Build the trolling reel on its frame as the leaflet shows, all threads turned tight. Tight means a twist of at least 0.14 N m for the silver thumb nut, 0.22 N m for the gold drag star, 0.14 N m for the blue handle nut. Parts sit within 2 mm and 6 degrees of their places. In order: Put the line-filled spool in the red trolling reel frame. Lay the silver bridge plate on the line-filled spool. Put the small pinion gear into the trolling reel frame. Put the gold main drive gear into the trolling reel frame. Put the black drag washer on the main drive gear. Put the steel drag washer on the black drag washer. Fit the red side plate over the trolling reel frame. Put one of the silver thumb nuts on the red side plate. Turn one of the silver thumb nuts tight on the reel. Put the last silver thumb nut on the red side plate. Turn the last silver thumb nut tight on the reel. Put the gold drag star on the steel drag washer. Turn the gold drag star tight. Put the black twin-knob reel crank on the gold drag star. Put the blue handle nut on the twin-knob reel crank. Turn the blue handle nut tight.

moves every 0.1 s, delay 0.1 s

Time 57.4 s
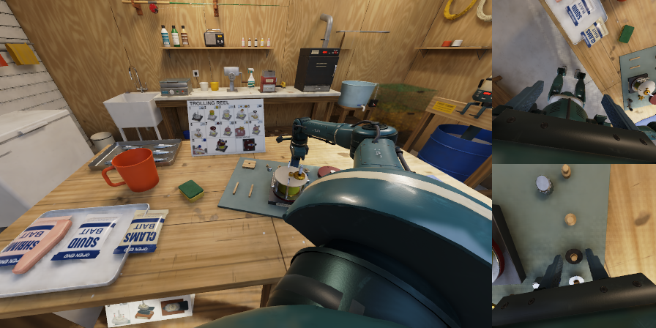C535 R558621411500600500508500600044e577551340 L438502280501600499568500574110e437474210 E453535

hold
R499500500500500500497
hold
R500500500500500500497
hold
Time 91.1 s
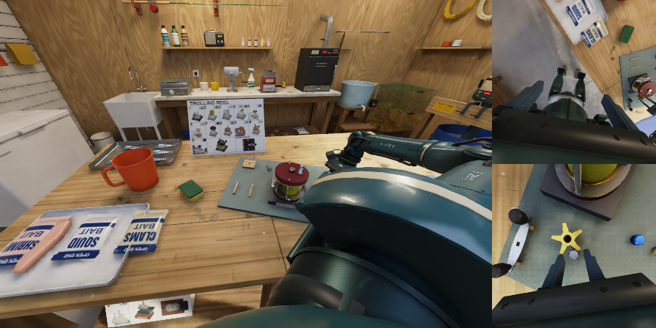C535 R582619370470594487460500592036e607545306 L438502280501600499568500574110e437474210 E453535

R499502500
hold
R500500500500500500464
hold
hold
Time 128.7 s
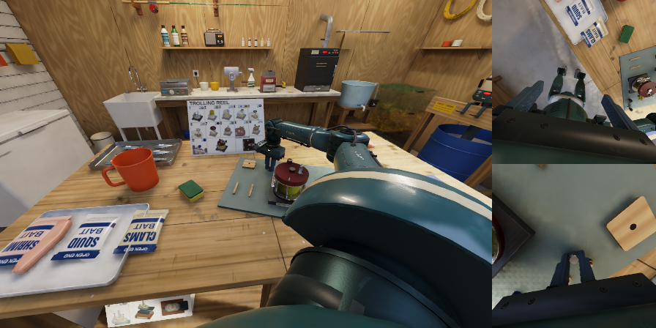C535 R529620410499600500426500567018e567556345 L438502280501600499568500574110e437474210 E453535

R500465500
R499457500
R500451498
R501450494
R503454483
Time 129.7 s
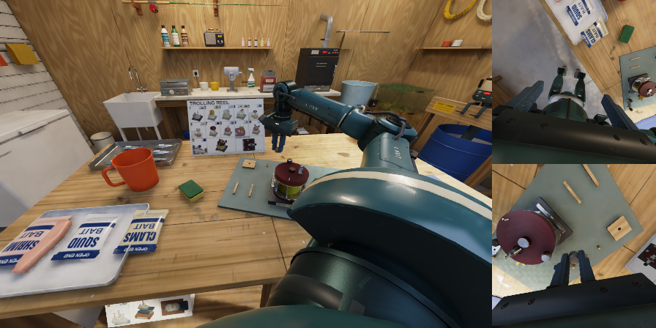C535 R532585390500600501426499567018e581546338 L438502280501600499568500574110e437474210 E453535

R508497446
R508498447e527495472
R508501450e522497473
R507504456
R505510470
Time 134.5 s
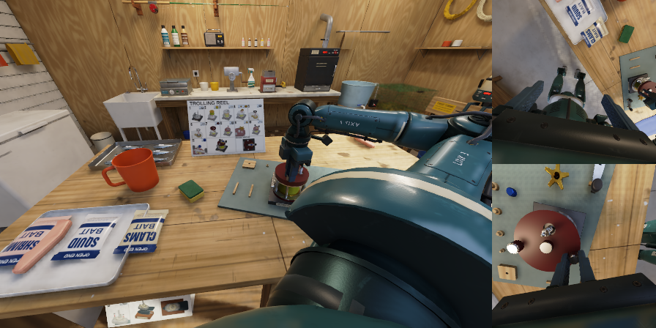C535 R537592358500600500511500401018e601538317 L438502280500600499568500574110e436474210 E453535

R500500499499531499500
hold
hold
hold
R500500500500500500510
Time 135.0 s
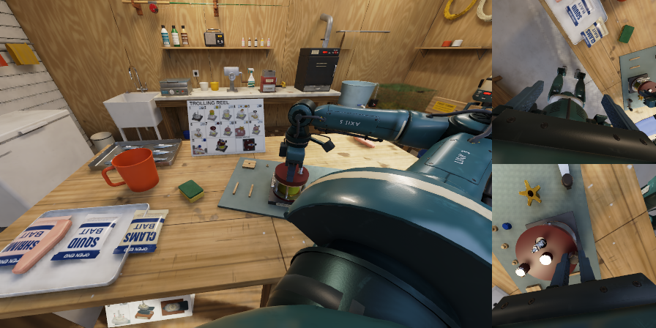C535 R537592358500600500474500403018e600537317 L438502280500600499568500574110e437474210 E453535

hold
hold
hold
R500500500500488500500
R500500500500467500500e500504501
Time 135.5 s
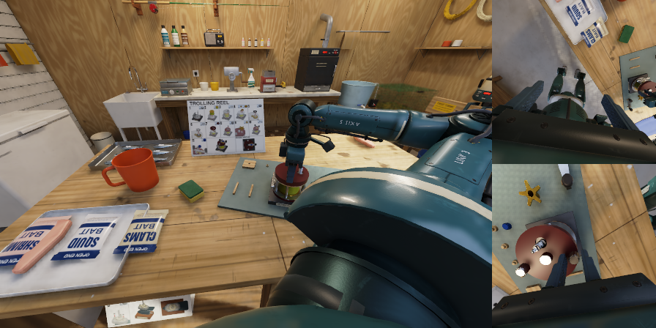C535 R537592358500600500480500402028e600537317 L438502280501600499568500574110e437474210 E453535

R500500500500451500500
R500500501500446501500
R500500501500445501500
R500500500500445500500e500503501
R500500500500445500500
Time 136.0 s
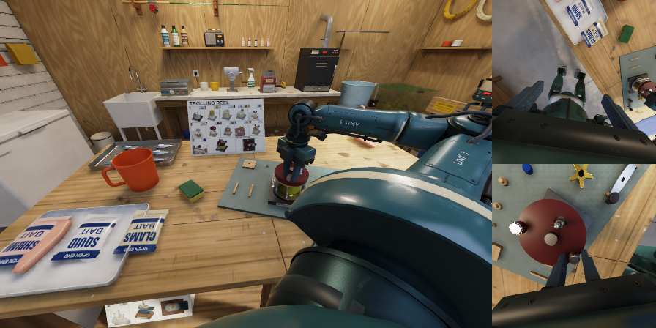C535 R537592358500600500561500421028e600537317 L438502280500600499568500574110e437474210 E453535

R500500500500445501500
R499500500500445501500
R499500500500445501500
R499500500500445500500e500503501
R500500500501446501500
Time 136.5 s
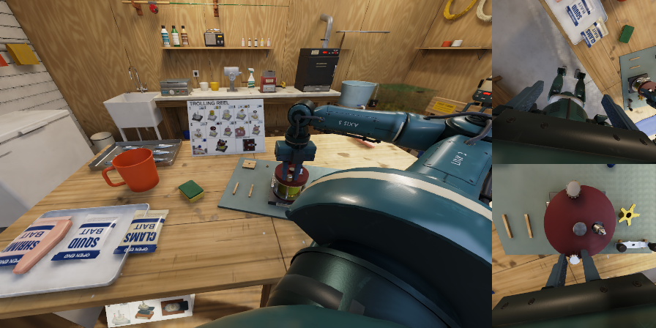C535 R537592358500600500598500519028e600538318 L438502280501600500568500574110e437474210 E453535

R500500500501446501500
R500499500500445501500
R499500500500445500500e498504503
R499500500500445500500
R500500499500445501500
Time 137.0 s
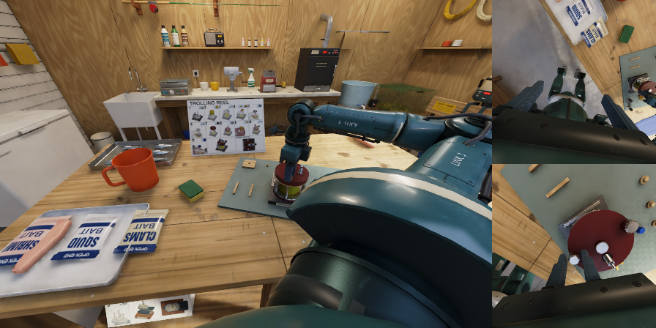C535 R537592358500600500546500589028e600539318 L438502280500600499568500574110e437474210 E453535

R500500499500445501500
R500500499500445501500
R500500500500445500500e500503501
R501500500500445500500
R500500500500445501500
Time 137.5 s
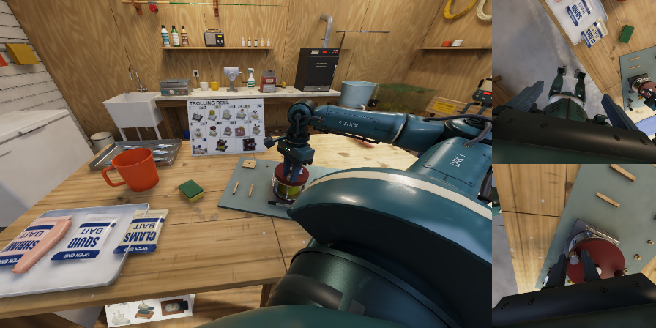C535 R537592358500600500449500586028e600539318 L438502280501600499568500574110e437474210 E453535

R500500499500446501500
R501500499500446501500e501503499
R501500500500445500500
R501500501501445500500
R500500500500457500500
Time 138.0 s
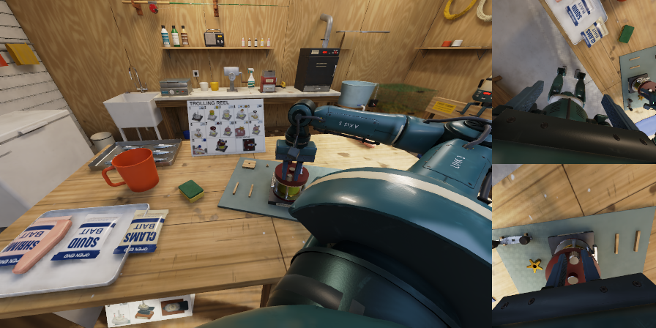C535 R537592358500600500400500493028e600540317 L438502280501600500568500574110e436474210 E453535

R500500500500479500500
R500500500500494500500
hold
R500500500500500500472
hold
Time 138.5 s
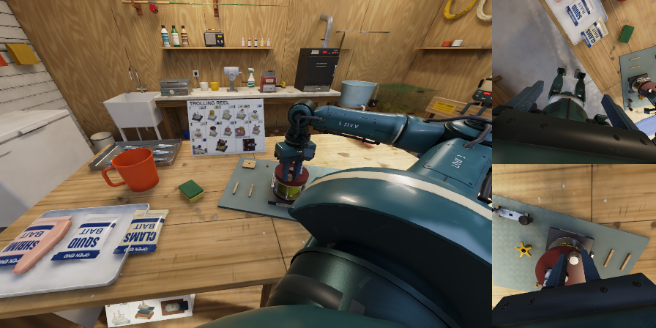C535 R537592358500600500403500474028e601540317 L438502280501600500568500574110e436474210 E453535

hold
hold
hold
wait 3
R499500500500523500500
R499500500500546500500e499501501
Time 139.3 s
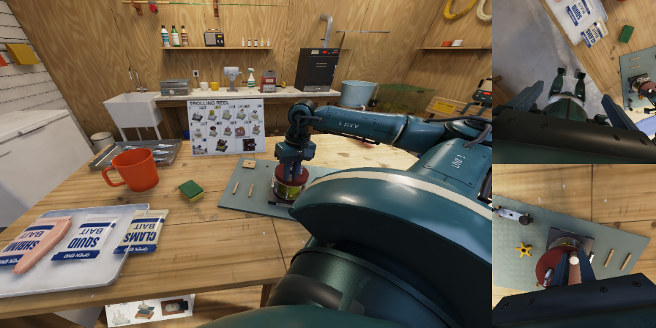C535 R537592358500600500401500486019e600540317 L438502280500600500568500574110e436474210 E453535

R499500500500555500500
R499500500500555500500
R499500500500555499500
R499500500500555499500e500502501
R500500500500556499500
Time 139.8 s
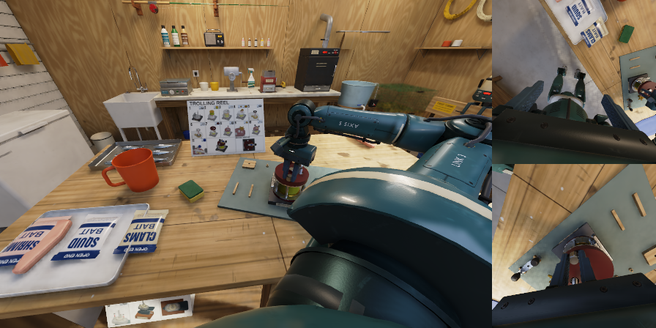C535 R537592358500600500428500569019e600539317 L438502280500600499568500574110e436474210 E453535

R500500500499556500500
R500500500499556500500
R500500500499555499500
R500500500499555499500e500502501
R500500500500556499500
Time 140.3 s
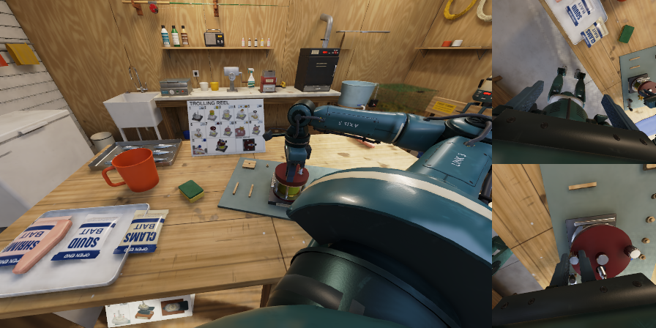C535 R537592358500600500521500598019e600539317 L438502280500600499568500574110e436474210 E453535

R500500500500556499500
R500500500500555499500
R500500500500555500500
R500500500500556500500e501501499
R501500500500556500500
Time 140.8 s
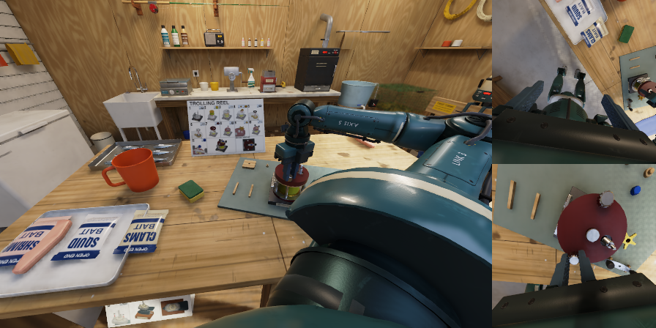C535 R537592359500600500594500533019e600538317 L438502280500600499568500574110e436474210 E453535

R500500500500555499500
R500500499499555499500
R500500499499556500500e500501500
R500500499500556500500
R500500499500555499500
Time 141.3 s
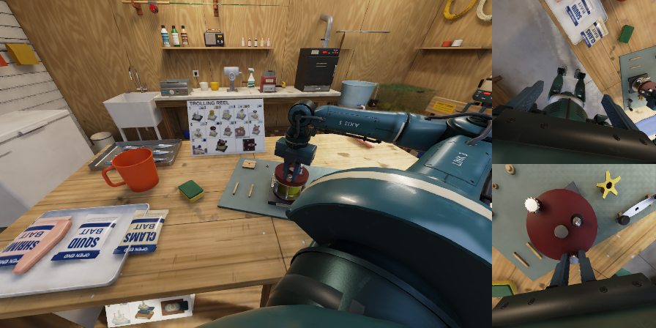C535 R537592358500600500570501429018e601538317 L438502280500600499568500574110e436474210 E453535

R500500499499555499500
R500500499499556500500e499499500
R500500499499556500500
R500500499499552500500
R500500499500533500500
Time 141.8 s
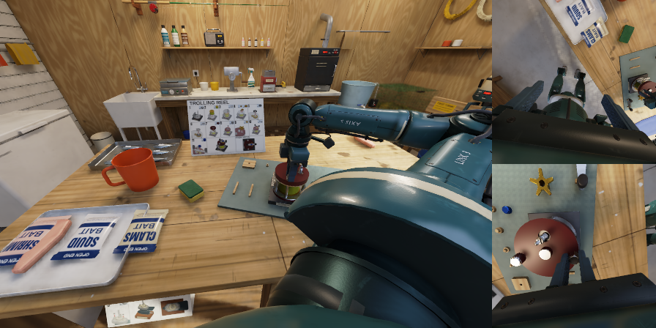C535 R538592358500600500487500401018e601537317 L438502280500600499568500574110e437474210 E453535

hold
R500500500499502500500
hold
hold
R500500500500500500510
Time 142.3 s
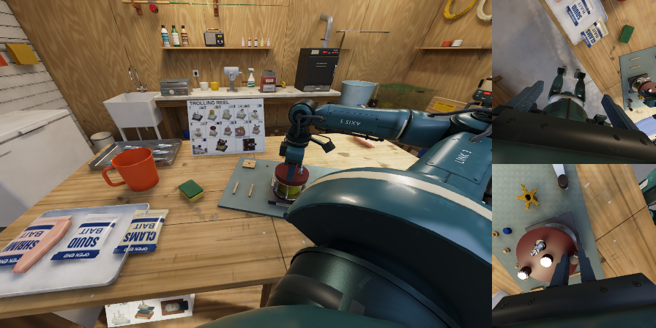C535 R538592358500600500468500405018e601536317 L438502280500600499568500574110e437474210 E453535

R500500500500500500508
hold
hold
R500500500500496500500e500504501
R500500500500477500500e500504501
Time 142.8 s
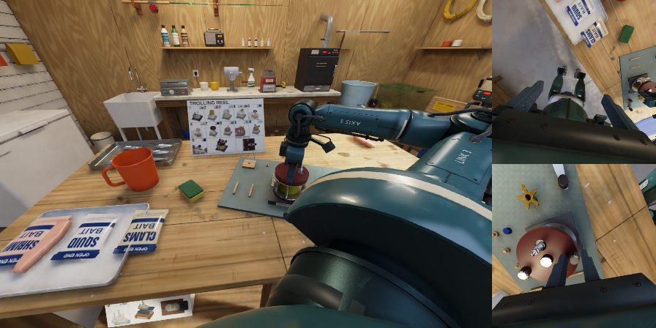C535 R538592358500600500470500405026e601537317 L438502280501600499568500574110e437474210 E453535

R499500500500457500500
R500500500500448500500
R500499501500446501500
R500500501500445501500e499502501
R500500500500445500500
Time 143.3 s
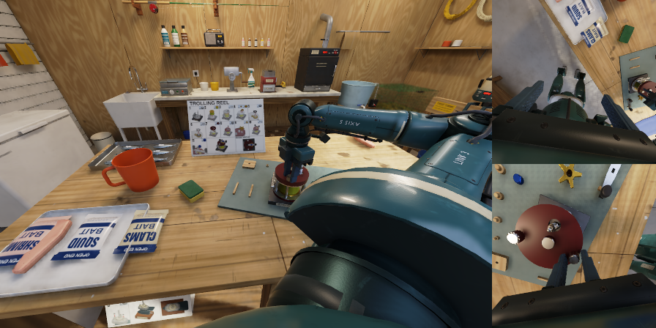C535 R538592358500600500547500412026e600537317 L438502280501600500568500574110e437474210 E453535

R500500500500445500500
R499500500500445501500e500504501
R499500500500445501500
R499500501501445501500
R500500500501445501500
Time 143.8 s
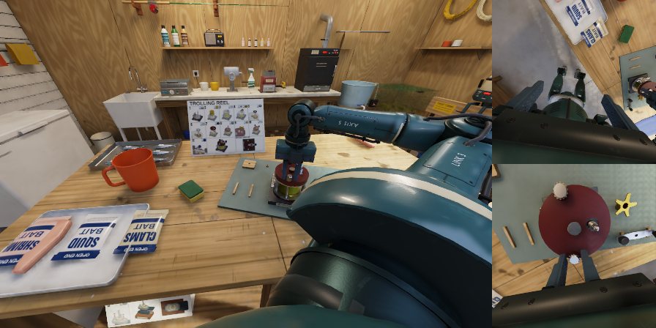C535 R537592358500600500600500493026e600539317 L438502280500600499568500574110e436474210 E453535

R500500500500445500500
R500500500500445500500e500504501
R499500500500445501500
R499500499500445501500
R500500499500446500500
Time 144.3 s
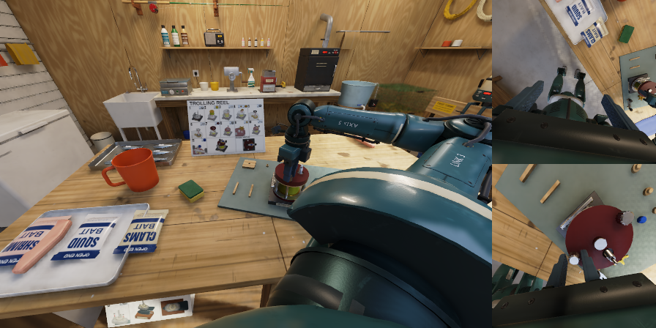C535 R537592358500600500559500581026e600539318 L438502280501600500568500574110e437474210 E453535

R500500500500446500500
R500500500500445501500
R500500499500445501500e501502499
R500500499500445501500
R500500500500445501500
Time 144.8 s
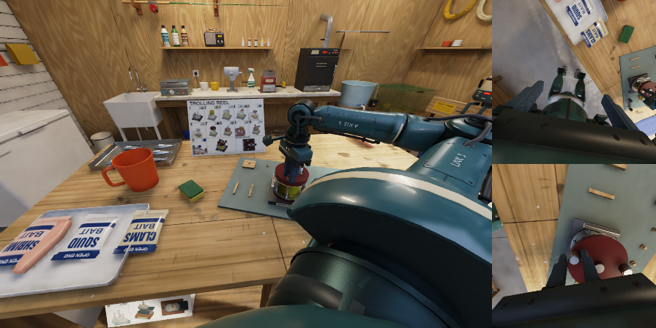C535 R537592358500600500455500589026e600539317 L438502280500600499568500574110e436474210 E453535

R501500500500445500500e501504500
R501500500500445500500
R500500500500445501500
R500500500500446501500
R500500500500449501500
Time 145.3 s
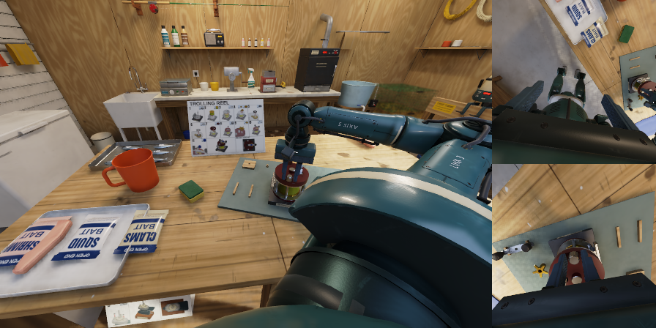C535 R537592358500600500400500509026e601540317 L438502280501600499568500574110e436474210 E453535

R501500499500467500500
R501500500
hold
R500500500500500500473
hold
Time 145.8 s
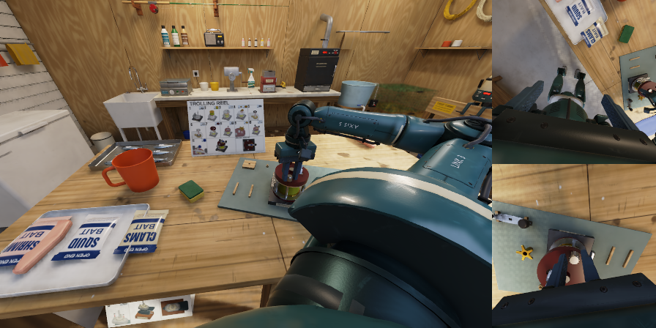C535 R537592358500600500402500480024e601540317 L438502280501600500568500574110e436474210 E453535

hold
hold
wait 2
R499500500500523500500
R499500500500545500500e500502500
R499500500500554499500
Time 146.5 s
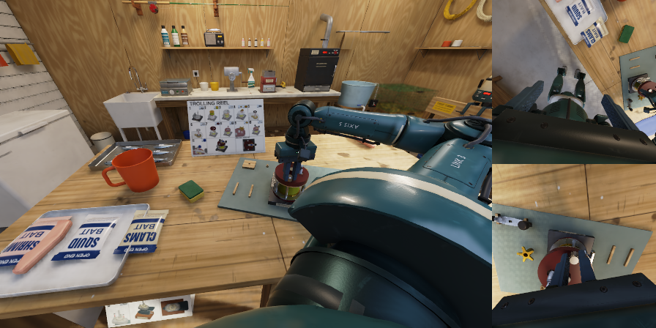C535 R537592358500600500400500502019e601540317 L438502280500600500568500574110e436474210 E453535

R499500500500554499500
R499500500500555499500
R500500500500555499500e501501500
R500500500500555499500
R500500501500555499500
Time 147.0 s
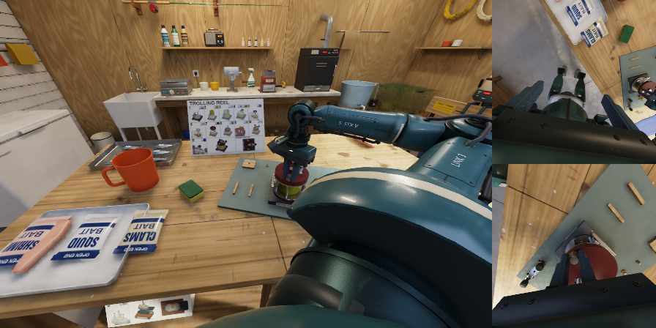C535 R537592358500600500440500580019e600540317 L438502280500600499568500574110e437474210 E453535

R500500500499555499500
R500500500499555500500
R500500500500555500500e501502499
R500500500500555499500
R500500500499554499500
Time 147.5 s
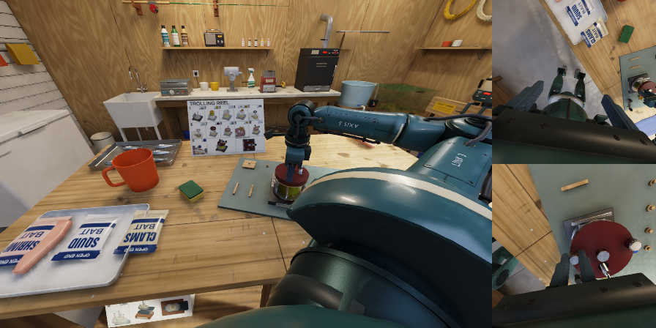C535 R537592358500600500544500590019e600539317 L438502280501600500568500574110e437474210 E453535

R500500500499554499500
R500500500500555500500
R501500500500555500500e502501498
R501500500500555500500
R500500499499555499500
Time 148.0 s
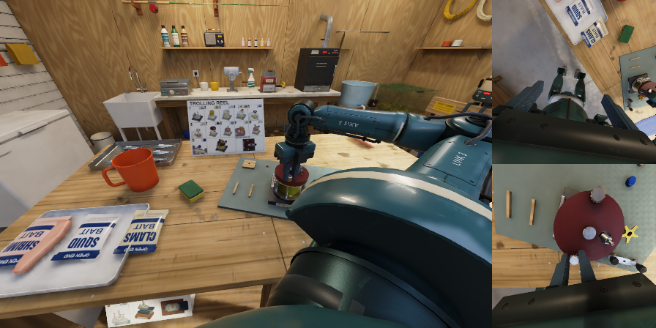C535 R537592359500600500598500521019e600539317 L438502280500600499568500574110e436474210 E453535

R500500499499555499500
R500500499500555499500e500500500
R500500499500555499500
R500500499499555499500
R500500499499555500500
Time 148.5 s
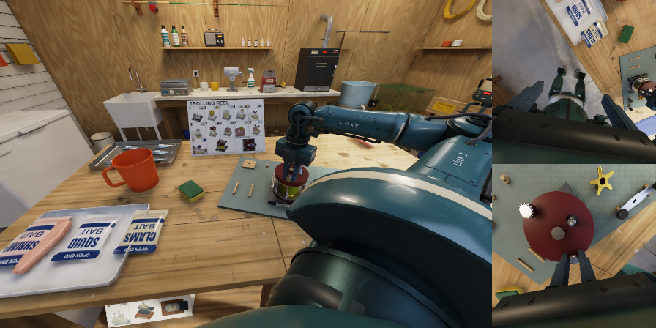C535 R537592358500600500562500422019e600538317 L438502280500600500568500574110e436474210 E453535

R500500499500555500500e499500500
R500500499500554499500
R500500499499551499500
R499500499499533500500
hold
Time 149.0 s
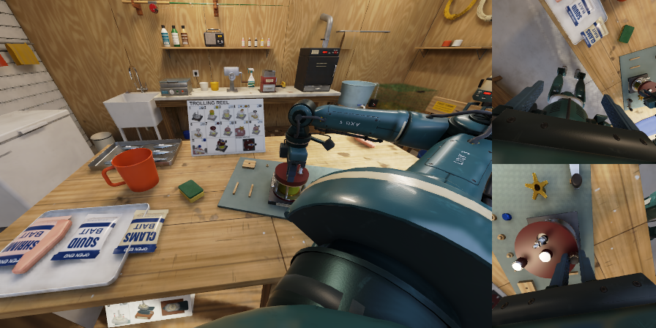C535 R538592358500600500472500404019e600537317 L438502280500600499568500574110e436474210 E453535

hold
R500500500
R500500500500500500510
R500500500500500500508
hold
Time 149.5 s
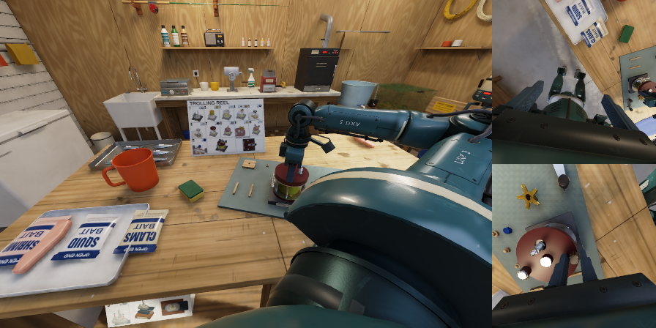C535 R538592358500600500468501405028e601537317 L438502280501600499568500574110e437474210 E453535

R500500500
R500500500500497500500
R500500500500478500500
R500500501500457501500e499503501
R500500501500447501500
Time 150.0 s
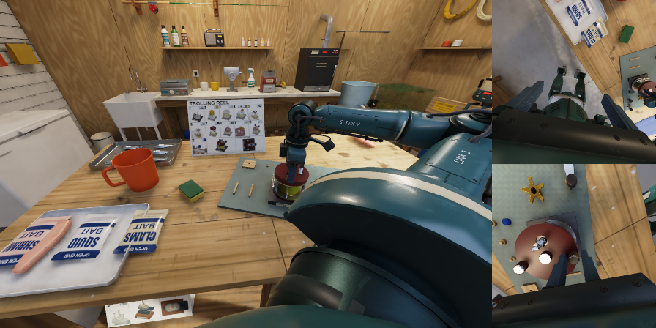C535 R538592358500600500499500400027e601537317 L438502280501600500568500574110e437474210 E453535

R500500500500445500500
R500500500500445500500e500503501
R499500500500445500500
R499500501500445501500
R500500500500445501500
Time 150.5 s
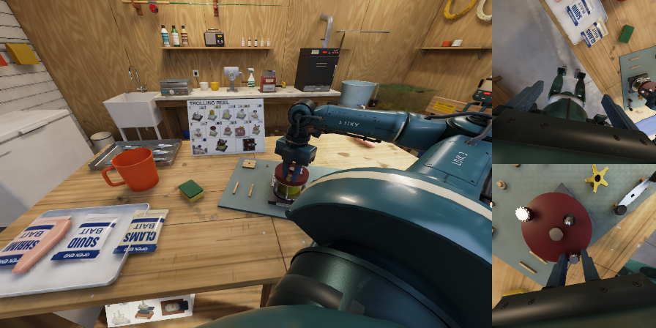C535 R537592358500600500584500446027e600538317 L438502280500600499568500574110e437474210 E453535

R500500500500446501500
R500500500501446500500e501504500
R499500500501445500500
R499500500500445501500
R499500500500445501500
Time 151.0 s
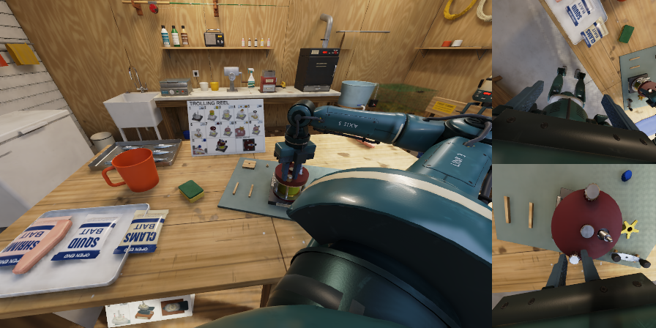C535 R537592358500600500595500533027e600539317 L438502280501600499568500574110e436474210 E453535

R500500500500445501500
R500500500500445500500e500504501
R500500500500445500500
R499500500500445501500
R500501499500445501500
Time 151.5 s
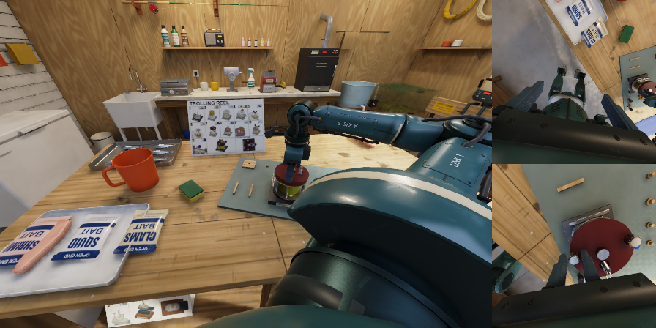C535 R537592358500600500513500599027e600539318 L438502280501600500568500574110e436474210 E453535

R500500499500446501500
R500500499500446500500e501503500
R500500500500445500500
R501500500500445501500
R501500500500445501500
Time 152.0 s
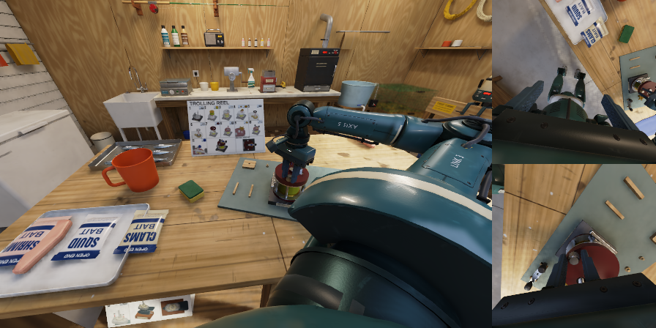C535 R537592358500600500430500571027e600540318 L438502280500600499568500574110e436474210 E453535

R501500499500445501500
R500500500500445500500e500504501
R500500500501449500500
R500500500500468500500
R501500500500488500500
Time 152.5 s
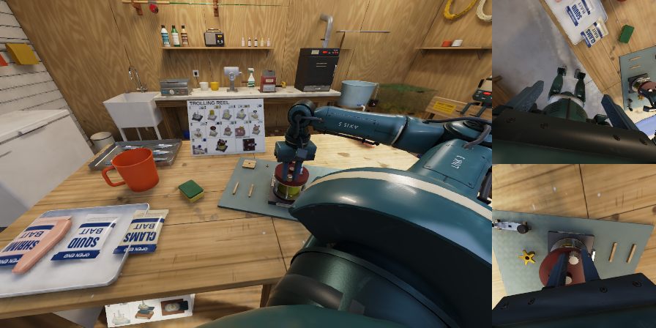C535 R537592358500600500402500482027e601540317 L438502280501600499568500574110e437474210 E453535

hold
R500500500500500500473
hold
hold
hold
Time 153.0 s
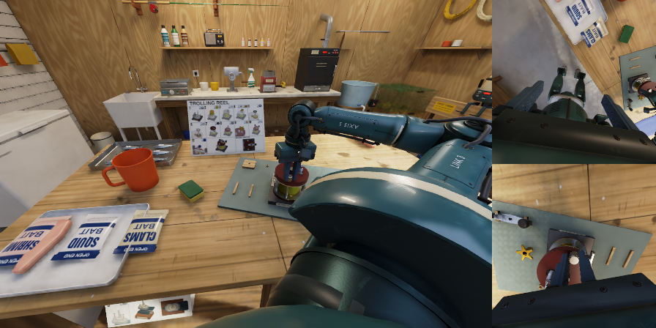C535 R537592358500600500402500480018e601540317 L438502280500600499568500574110e437474210 E453535

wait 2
R500500500500522500500
R499500500500544500500
R499500500500554500500
R499500500500555500500e500500500
R500500500500555499500
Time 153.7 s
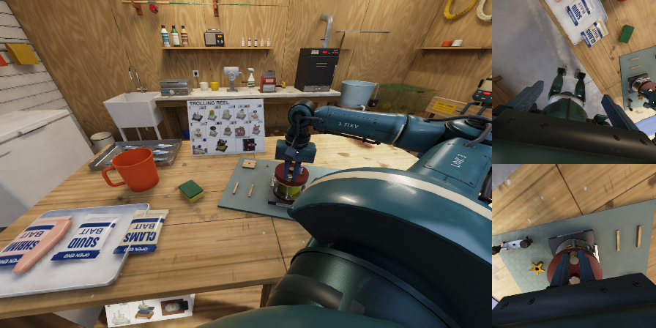C535 R537592358500600500408500540018e601539317 L438502280500600499568500574110e436474210 E453535

R500500500500554499500
R500500500499554499500e500502501
R500500500499554499500
R500500501499555499500
R500500500500555499500
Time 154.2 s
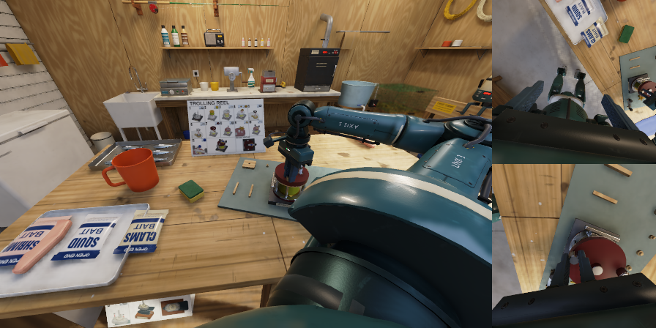C535 R537592358500600500474500597018e600540317 L438502280501600499568500574110e436474210 E453535

R500500500500554499500
R500500500499554499500e500502501
R500500500499555500500
R500500500500555499500
R501500500500554499500
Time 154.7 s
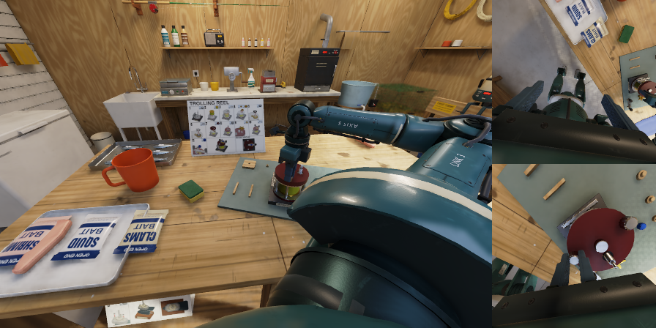C535 R537592358500600500575500567018e600539317 L438502280500600499568500574110e436474210 E453535

R501500500500554500500
R501500500500555500500e499500500
R500500500499555500500
R500500500499554499500
R500500499500551499500e499500501
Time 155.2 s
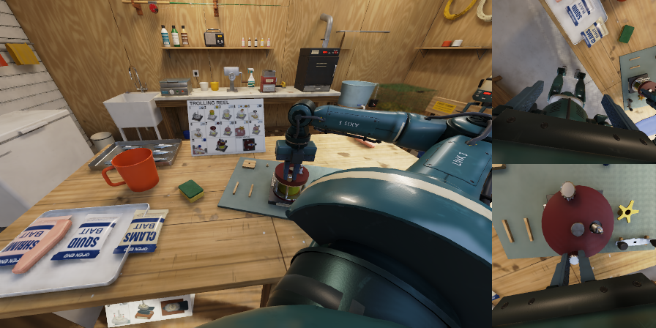C535 R537592359500600500596500473018e600538317 L438502280500600499568500574110e437474210 E453535

R500500499500538499500
R500500500500524500500
R500500500500516500500
R500500500500514500500
R500500500500511500500
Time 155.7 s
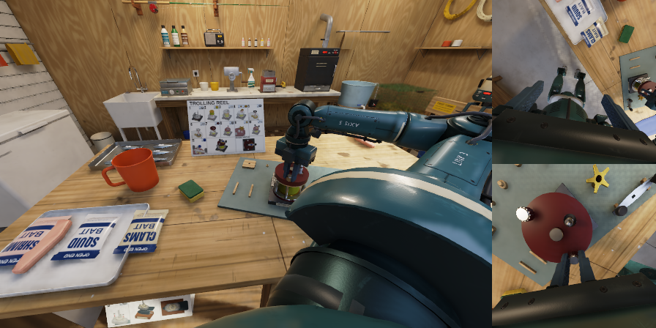C535 R537592359500600500570500429018e600538317 L438502280500600499568500574110e437474210 E453535

R500500500499507500500
R500500500499505500500
R500500500500505500500
R500500500500505500500
R500500500500505500500
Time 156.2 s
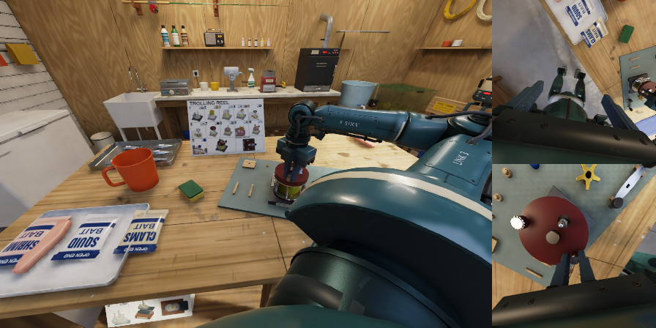C535 R538592358500600500559500420018e601537317 L438502280501600499568500574110e437474210 E453535

R500500500500505500500
R500500500500505500500
R500500500500505500500
R500500500500506500500
R500500500500506499500
